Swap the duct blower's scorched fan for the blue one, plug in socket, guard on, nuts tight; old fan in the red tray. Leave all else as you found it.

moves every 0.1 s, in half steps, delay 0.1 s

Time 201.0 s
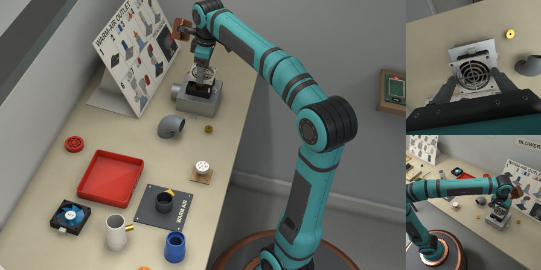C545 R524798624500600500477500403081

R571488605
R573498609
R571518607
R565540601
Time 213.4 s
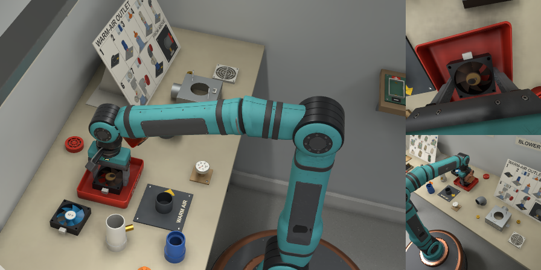C545 R456828525500600500403500524095

hold
hold
hold
R502480500
R500460498
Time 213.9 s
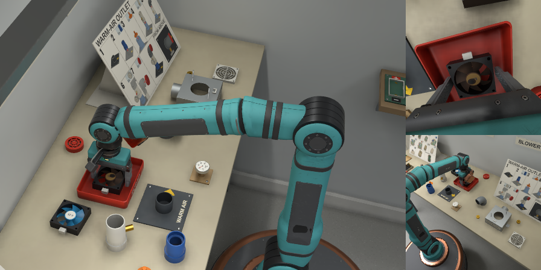C545 R456828525500600500403500524095

R498430496
R493414487500502500516
R475422460498504500500
R455444429498506500500
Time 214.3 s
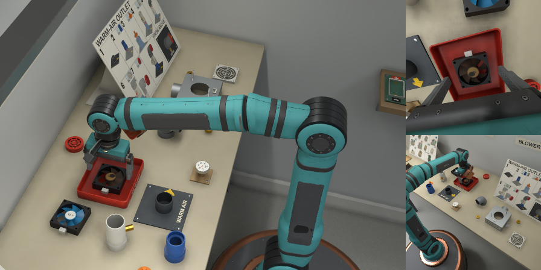C545 R454815522500600500403500525110

R438472406500506500500
R433488397500506500500
R435498397500506500500
R435504397498506500500
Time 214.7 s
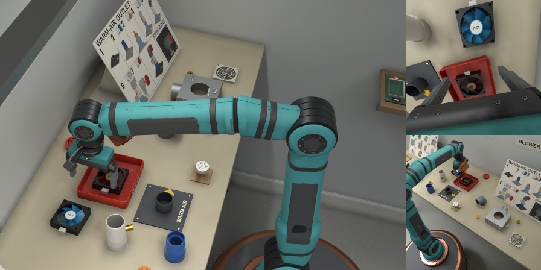C545 R443812506500600501404500528110

R440518406498506502500
R449530418498506502500
R466538446
R482536469
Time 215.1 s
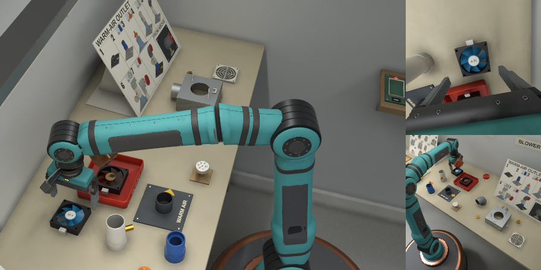C545 R434816491500600500405500532110

R493524489
R500510498
hold
R502498502500500500500
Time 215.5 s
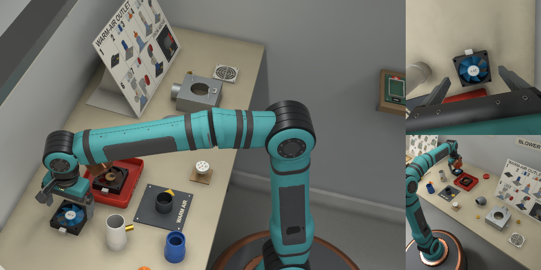C545 R433819489500600500405500532110

hold
R502500500
R502508500
R502520498
R500532498
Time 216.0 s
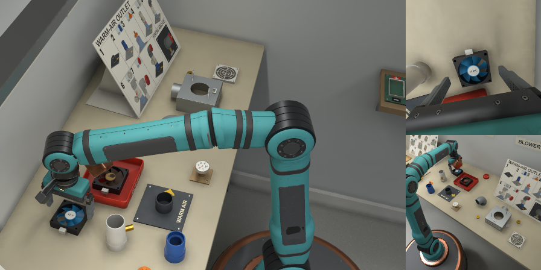C545 R432821489500600500405500532110

R500538498
R502536500
R502530500
R502518502
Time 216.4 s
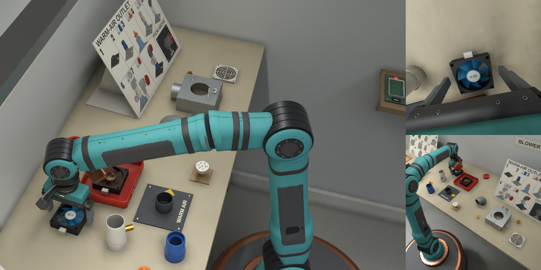C545 R432827489500600500405500532110

hold
hold
R502498500
R502498500500500500460
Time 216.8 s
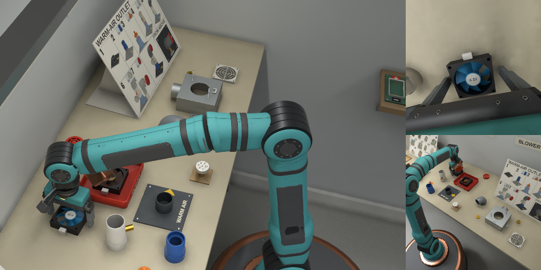C545 R432829489500600500405500532110

R502498500500500500460
R502498500500500500460
R502498500500500500460
R502496500500500500490
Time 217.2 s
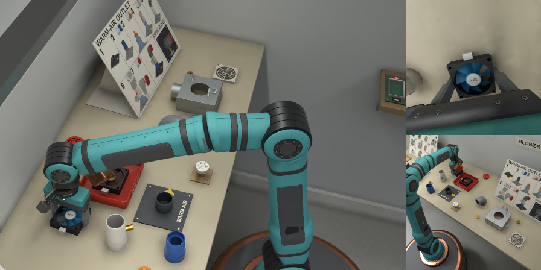C545 R432829489500600500405500532082

R502496502500500500490
R502496502500500502490
hold
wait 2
R502498500
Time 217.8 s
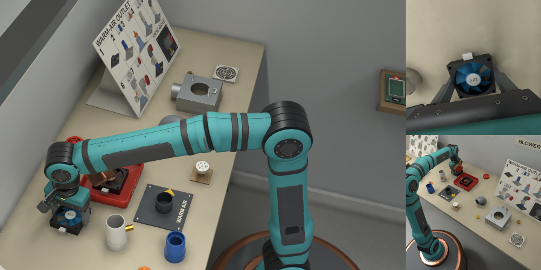C545 R432829489500600500405500532082

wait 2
R502478500
R504454500500500500500
R506418504500494500500
R509392511500484500500
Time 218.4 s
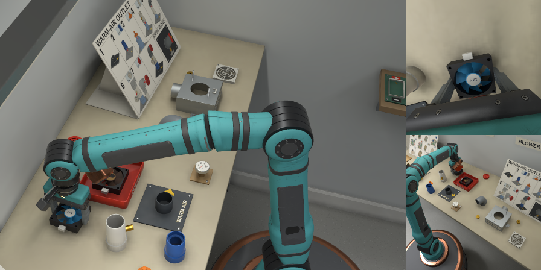C545 R432823489500600500405500531082

R520382529500476500500
R537386551500470500500
R553408576500466500500
R566432595500464500500
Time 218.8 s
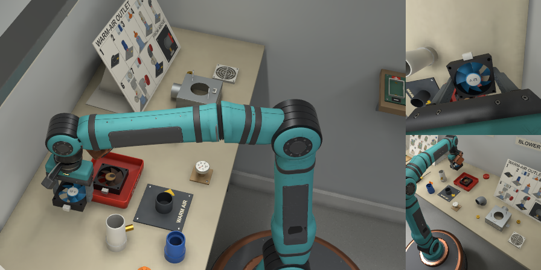C545 R437804496500600500401500515082

R573454605500462500500
R577470609500462500500
R579482612502460500500
R581490612502460500500
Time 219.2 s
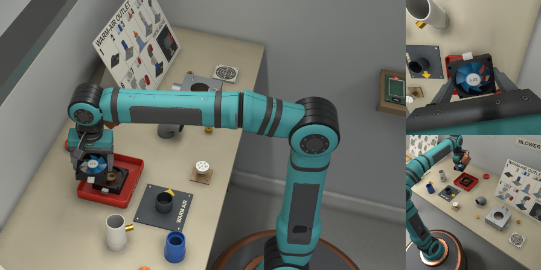C545 R450798515500600499400500492082

R581496612502458500500
R581498612502458500500
R578500614502458500500
R580500614502458500500
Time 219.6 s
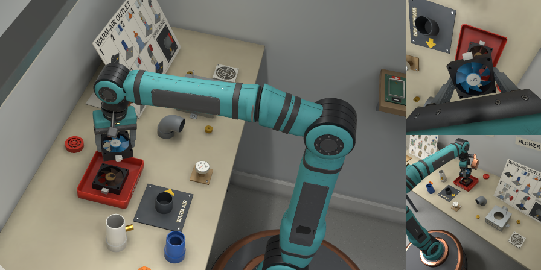C545 R465797537499600499407499464082

R580500614502456498500
R580498614502456498500
R578498614502456500500
R579498612502456500500
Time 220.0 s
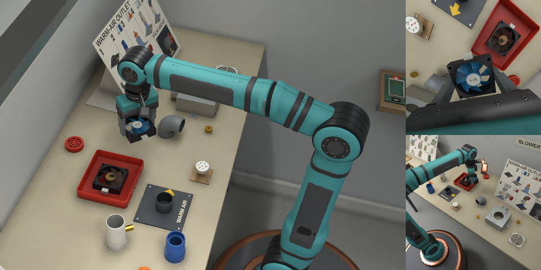C545 R476797554500600499418500443082

R581498612502458500500
R581500612502458498500
R578500614502458498500
R578500614502458500500
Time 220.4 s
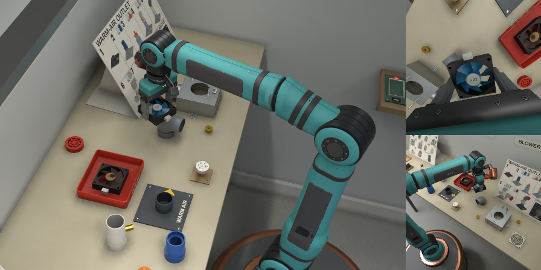C545 R492797576500600500437500422082

R578500614502460500500
R581500612502462500500
R581500612502462498500
R579500612500464498500
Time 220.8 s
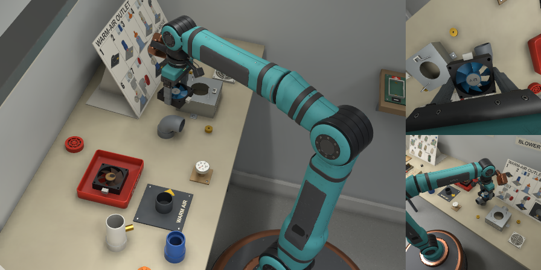C545 R503798593499600500455499411082

R577502609500466498500
R571506603500470500500
R562508586502476500500
R550510568502482500500
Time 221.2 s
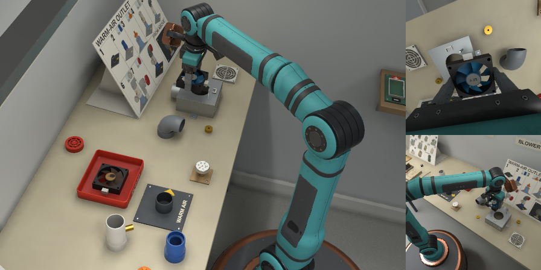C545 R516798611499600499472499404082

R535514548502490498500
R524516534
R515512517
hold
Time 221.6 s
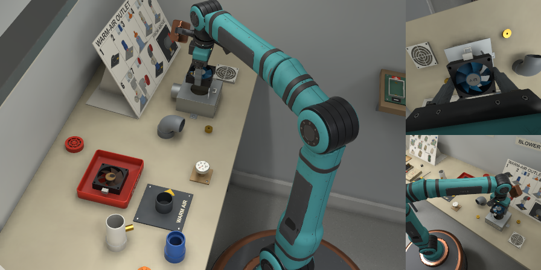C545 R521801618500600500477500403082

hold
R500498498
hold
hold
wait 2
